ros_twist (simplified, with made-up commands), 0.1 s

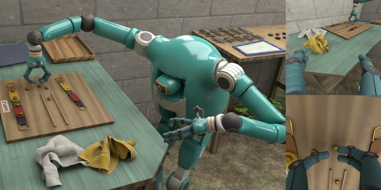R 499 -548 39, 0 1 -100, -96 27 0, 17, tips 0 -18 129, 12 16 130, -12 16 130. L 400 204 104, 47 -82 -33, -88 -47 -8, 126, tips 0 75 145, 12 -74 147, -12 -74 147. Base. Camera 1355 812 850, -69 -55 -48, -66 75 9

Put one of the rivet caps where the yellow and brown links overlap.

right_twist: {linear: {x: -0.009, y: 0.003, z: -0.035}, angular: {x: 0.00, y: 0.00, z: 0.00}}
right_gripper: {position: 0.017}
right_thumb: {thumb_x: 0.000, thumb_y: 0.000, thumb_z: 0.000}
right_index: {index_x: 0.000, index_y: 0.000, index_z: 0.000}
right_middle: {middle_x: 0.000, middle_y: 0.000, middle_z: 0.000}
left_twist: {linear: {x: 0.000, y: 0.000, z: 0.000}, angular: {x: 0.00, y: 0.00, z: 0.00}}
left_gripper: {position: 0.126}
left_thumb: {thumb_x: 0.000, thumb_y: 0.000, thumb_z: 0.000}
left_index: {index_x: 0.000, index_y: 0.000, index_z: 0.000}
left_middle: {middle_x: 0.000, middle_y: 0.000, middle_z: 0.000}
cmd_vel: {linear: {x: 0.000, y: 0.000}, angular: {z: 0.00}}
